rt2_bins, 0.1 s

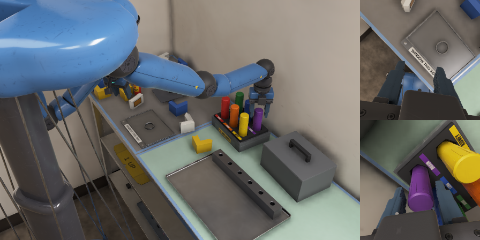R 605 -537 139, 2 0 -100, -29 96 0, 50. L 457 26 213, 34 0 -94, 0 -100 0, 50. Base. Camera -679 -702 1104, 73 30 -62, 36 -93 -3

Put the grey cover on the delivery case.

0 128 128 128 128 128 128 118 128 128 128 128 128 128 121 128 128 128
